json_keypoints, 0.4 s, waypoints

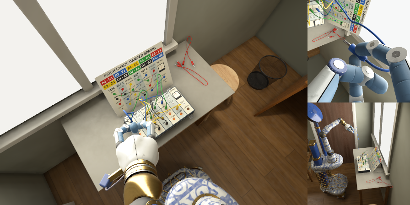R 446 81 529, 68 -30 -67, 62 -25 74, 15, tips 0 28 102, 9 -2 142, -10 -1 142. Base. Camera 325 112 995, 30 -22 -93, -58 -82 1
{"arm": {"points": [364.7, 116.7, 609.1, 435.4, 85.0, 515.8, 457.3, 76.0, 542.2], "thumb": [0.0, 28.1, 102.1], "index": [9.1, -1.9, 142.0], "middle": [-9.7, -0.9, 142.1]}, "base": [0.0, 0.0, 0.000]}

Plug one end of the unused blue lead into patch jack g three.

{"arm": {"points": [365.1, 116.0, 609.5, 433.9, 85.2, 514.0, 458.8, 74.8, 543.8], "thumb": [0.0, 28.5, 101.8], "index": [-13.8, -2.3, 128.3], "middle": [13.4, -2.7, 127.9]}, "base": [0.0, -62.7, -0.001]}
